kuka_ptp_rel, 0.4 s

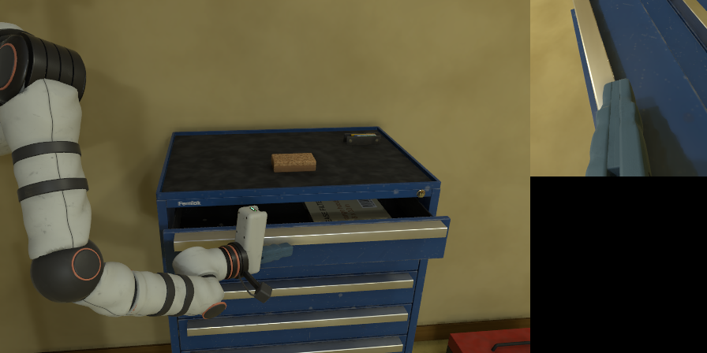R joints -24 29 82 -121 -25 66, 423 -335 906, 95 -27 -16, -15 3 -99, 0. Torso joints 876. Camera -221 -803 1415, 71 58 -40, 63 -78 0

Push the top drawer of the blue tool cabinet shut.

PTP_REL {A1 10.19, A2 -11.74, A3 -4.58, A4 -4.32, A5 2.97, A6 -7.86}
GRIP(0.5)
